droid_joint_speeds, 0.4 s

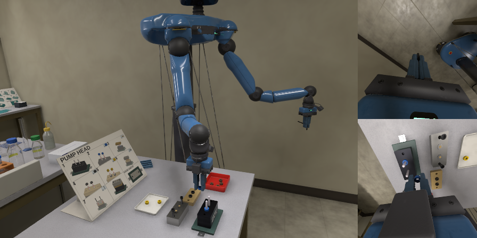R joints 36 18 80 0 -98 32, 459 -489 143, 0 0 -100, -92 -38 0, 17. L joints 31 26 73 0 -99 116, 520 480 177, 0 0 -100, -55 -84 0, 5. Torso joints 790. Base. Camera 1031 -1117 659, -71 66 -26, 69 73 -4

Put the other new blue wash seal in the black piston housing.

[-0.15, 0.09, -0.22, 0.00, 0.13, 0.15, 0.87, 0.00, 0.00, 0.00, 0.00, 0.00, 0.00, 1.00, 0.000, 0.000, 0.000, 0.000]
